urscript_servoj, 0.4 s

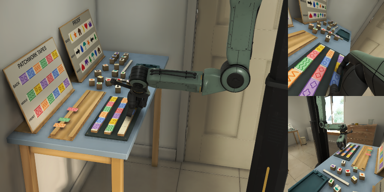R joints -16 -9 98 -38 -84 99, 472 -18 817, 18 4 -98, 22 -97 0, 21, tips 23 28 129, 23 83 131, 8 52 84, -13 49 75. Torso joints 772. Base. Camera -183 1212 1565, 40 -81 -43, -89 -45 3
servoj([-0.2855, -0.1493, 1.7163, -0.6649, -1.4574, 1.7313])
rq_move(209)
set_thumb([0.023, 0.028, 0.129])
set_index([0.023, 0.083, 0.131])
set_middle([0.008, 0.052, 0.084])
set_ring([-0.013, 0.049, 0.075])
set_torso([0.772])
set_base([0.000, 0.000, 0.0000])

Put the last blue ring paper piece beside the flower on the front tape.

servoj([-0.2876, -0.1436, 1.7059, -0.6651, -1.4635, 1.7337])
rq_move(213)
set_thumb([0.023, 0.029, 0.128])
set_index([0.023, 0.082, 0.130])
set_base([0.000, 0.000, -0.0004])
